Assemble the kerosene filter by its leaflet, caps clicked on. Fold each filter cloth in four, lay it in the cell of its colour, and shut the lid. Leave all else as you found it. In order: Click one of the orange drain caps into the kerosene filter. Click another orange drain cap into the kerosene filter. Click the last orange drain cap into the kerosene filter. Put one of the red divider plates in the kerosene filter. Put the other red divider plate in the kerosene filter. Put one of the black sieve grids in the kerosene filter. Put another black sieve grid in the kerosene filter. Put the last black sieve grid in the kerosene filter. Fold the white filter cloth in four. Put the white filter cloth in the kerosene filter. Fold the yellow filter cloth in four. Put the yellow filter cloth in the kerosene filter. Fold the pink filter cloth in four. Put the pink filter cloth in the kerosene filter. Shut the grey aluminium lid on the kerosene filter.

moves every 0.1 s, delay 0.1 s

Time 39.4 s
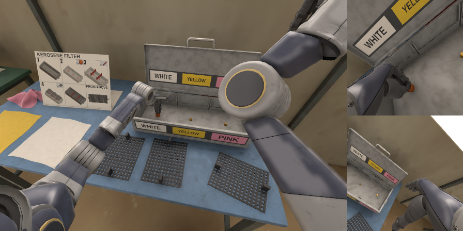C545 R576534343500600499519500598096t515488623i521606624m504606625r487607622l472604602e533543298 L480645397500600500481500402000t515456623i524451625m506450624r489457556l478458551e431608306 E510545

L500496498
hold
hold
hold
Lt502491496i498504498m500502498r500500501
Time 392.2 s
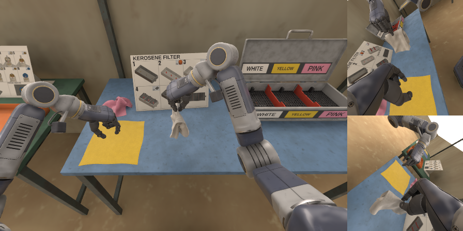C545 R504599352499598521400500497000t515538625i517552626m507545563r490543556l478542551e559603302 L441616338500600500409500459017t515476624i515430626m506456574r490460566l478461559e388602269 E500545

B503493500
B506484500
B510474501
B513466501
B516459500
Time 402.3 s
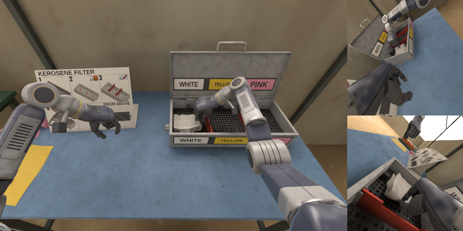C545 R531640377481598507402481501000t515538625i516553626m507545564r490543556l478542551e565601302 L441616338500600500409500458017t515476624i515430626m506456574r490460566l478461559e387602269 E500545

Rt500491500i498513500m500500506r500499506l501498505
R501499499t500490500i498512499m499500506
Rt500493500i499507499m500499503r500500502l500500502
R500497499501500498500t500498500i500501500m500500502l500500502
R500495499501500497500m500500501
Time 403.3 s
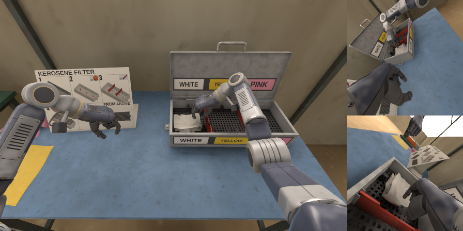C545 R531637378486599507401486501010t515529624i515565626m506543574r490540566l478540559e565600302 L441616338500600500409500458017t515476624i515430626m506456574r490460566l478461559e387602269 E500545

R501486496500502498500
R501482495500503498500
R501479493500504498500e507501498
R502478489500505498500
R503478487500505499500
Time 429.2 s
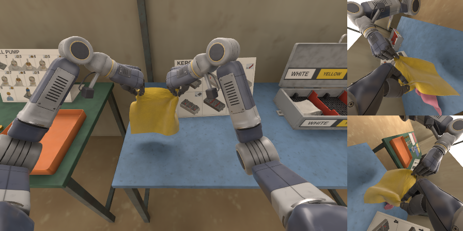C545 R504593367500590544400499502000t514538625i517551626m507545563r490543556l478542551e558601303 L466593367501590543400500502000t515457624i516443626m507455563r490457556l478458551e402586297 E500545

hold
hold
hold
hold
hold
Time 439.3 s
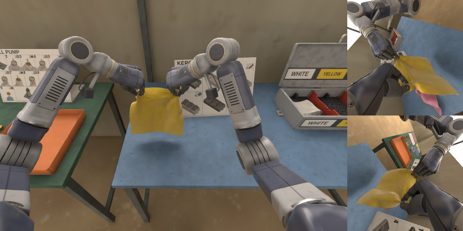C545 R504593367500590544400499502000t514538625i517551626m507545563r490543556l478542551e558601303 L466593367501590543400500502000t515457624i516443626m507455563r490457556l478458551e402586297 E500545

hold
hold
hold
hold
hold
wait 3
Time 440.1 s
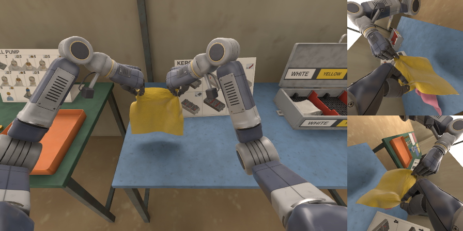C545 R504593367500590544400499502000t514538625i517551626m507545563r490543556l478542551e558601303 L466593367501590543400500502000t515457624i516443626m507455563r490457556l478458551e402586297 E500545

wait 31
R501501499 L500501499
R502504497 L500503497
R502507495 L500507495
R502510493 L500511493
R502514490 L500514490
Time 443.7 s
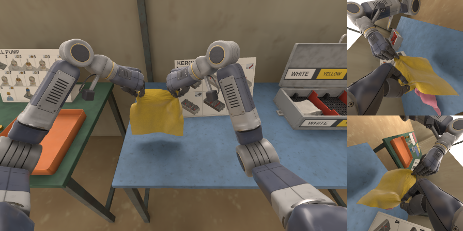C545 R504594366500590544400499502000t514538625i517551626m507545563r490543556l478542551e558602302 L466594366501590543400500502000t515457624i516443626m507455563r490457556l478458551e402588296 E500545

R502517486499500499500 L501516487e495511490
R503518484 L501517484499500501500
R503517483498500500500 L501517483498500500500
R503516482 L501516482498500500500
R502516481498500500500 L501516482498500500500
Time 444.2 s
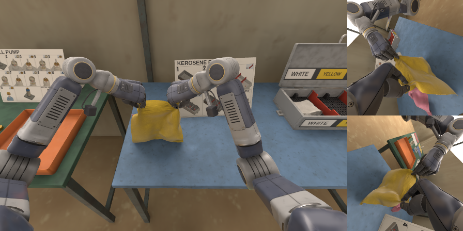C545 R504603358500591542400500502000t514538625i517551626m507545563r490543556l478542551e559611296 L466603359501591542400500502000t515457624i516443626m507455563r490457556l478458551e399595290 E500545

R502516481497500500500 L500516481497499500500
R502516481496501500500 L500516481497499500500
R502516481496501500500 L500515482497500501500
R502516482497500499500 L501516482496500501500
R502516482497500499500 L500516482496500500500
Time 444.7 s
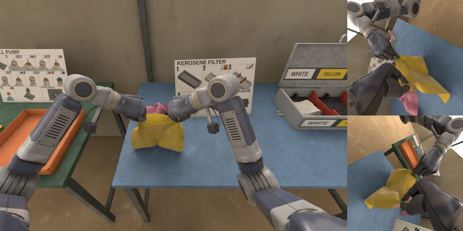C545 R505612348500593538400499502000t514538625i517551626m507545563r490543556l478542551e560619288 L467612349501592538400500502000t515457624i516443626m507455563r490457556l478458551e398603283 E500545

R502517482496500500500 L500516481496500500500e498510487
R502517482496500500500 L500517481497500500500e498509487
R502517482497500500500 L500517482497500500500
R502516482497500500500 L500517483496500501500
R502516483497500500500 L500516484496500501500
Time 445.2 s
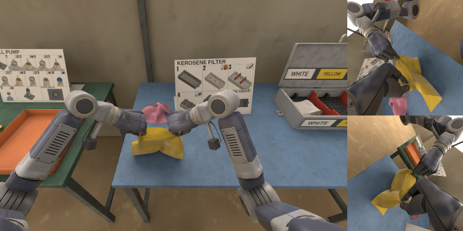C545 R505621339500595532400500502000t514538625i517551626m507545563r490543556l478542551e560626280 L467621339501595532400501502000t515457624i516443626m507455563r490457556l478458551e397609276 E500545

R501514486497500499500 L500514486
R501511489497500499500 L500511489498500500500
R501507492 L499508493
R501505495 L499505495
hold
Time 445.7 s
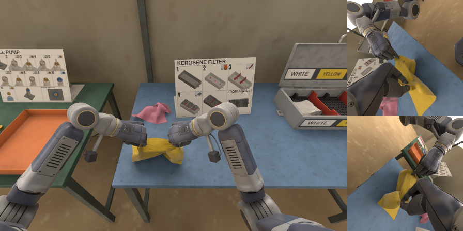C545 R505628332501596528400500502000t514538625i517551626m507545563r490543556l478542551e560630273 L467628333501596528400501502000t515457624i516443626m507455563r490457556l478458551e398614270 E500545

hold
hold
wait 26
R501501499 L499501499499500500500
R501502498499500500500 L499502498
R501504495 L499504496499500501500
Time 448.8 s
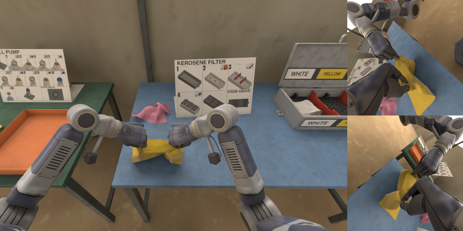C545 R505629331501596528400500502000t514538625i517551626m507545563r490543556l478542551e559630272 L467629332501596528400501502000t515457624i516443626m507455563r490457556l478458551e398614269 E500545

R501506493498500500500 L498506493498500501500
R501508491497500500500 L497508490497500500500
R501509489497500500500 L497510489497500500500
R501511488497500500500 L497511488497500501500
R501511488497501500500 L496511488497500501500
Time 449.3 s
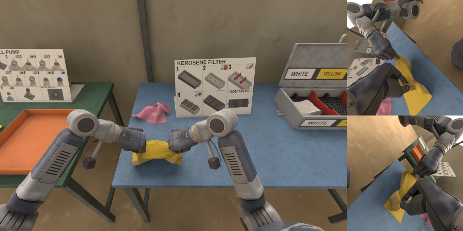C545 R505632327500597524400500501000t514538625i517551626m507545563r490543556l478542551e559632268 L466632328501597524400501502000t515457624i516443626m507455563r490457556l478458551e399617265 E500545

R501511488497501500500 L496511488497500500500
R501510488497500499500 L497510488497500500500
R501509490 L497509490497500501500
R501507492498500500500 L497507492
R502505495 L497505494
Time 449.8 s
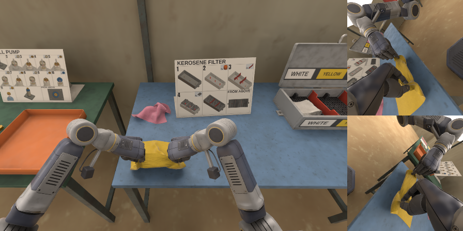C545 R504638321500598519400500502000t514538625i517551626m507545563r490543556l478542551e558635262 L465638322501598519400501502000t515457624i516442626m507455563r490457556l478458551e400620259 E500545

R502503497 L498503497499499501500
R502502498 L498502499
hold
hold
hold
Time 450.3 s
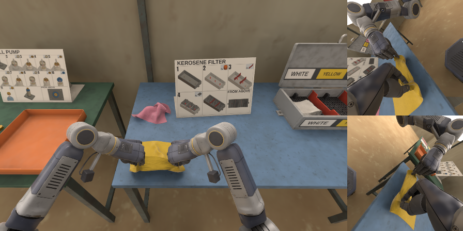C545 R504640319500598518400499502000t514539625i517551626m507545563r490543556l478542551e558635259 L465639320501598518400500502000t514457624i516442626m507455563r490457556l478458551e401621257 E500545

R502498501 L498499501
R501497503500501499500 L497498503
R500495506 L497495507501501501500
R499493509501501499500 L498493510
R499492512501501499500 L498492513501501501500e493488516
R499492515500502498500 L498492517
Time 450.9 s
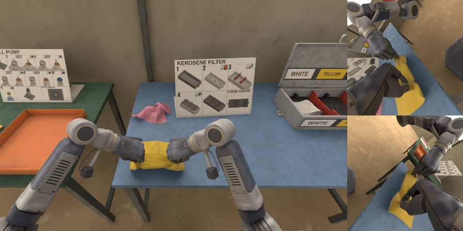C545 R503638321500598518400500503000t514539625i517551626m507545563r490543556l478542551e558634263 L465637322501598518400500503000t515457624i516442626m507455563r490457556l478458551e400620261 E500545

R498494518 L498493520500501502500
R498497520499501498500 L498497521499501503500
R499501521498502497500 L498501521498500503500
R499504521497502497500 L498504521497500503500
R499507520497501497500 L498507520497500504500
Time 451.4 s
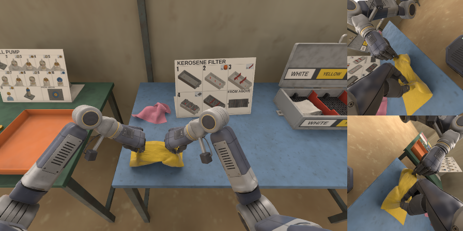C545 R502636331505599516400504505000t514538625i517551626m507545563r490543556l478542551e558630273 L464635332498599517400497504000t515457624i516442626m507455563r490457556l478458551e398613271 E500545

R500510519496500496500 L498510520497500504500
R501512518496500496500 L499512519496499504500
R500513517496501497500 L499513518495499505500
R501514516495501497500 L499514517495500504500
R502514515495500497500 L499514515495500503500
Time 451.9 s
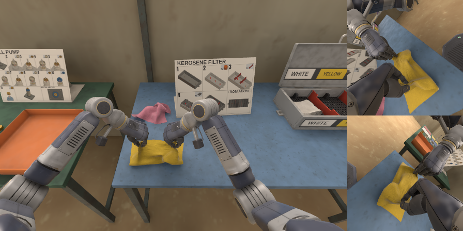C545 R502641341510599509401510506000t514538625i517551626m507545563r490543556l478542551e557625281 L464641342491599509401490504000t514457624i516442626m507455563r490457556l478458551e402608282 E500545

R501513512495500498500 L498512512496500503500
R501510509496501499500 L498510509496500503500
R502507506497501499500 L499507506
R503504503 L499504504499499501500
R502502501
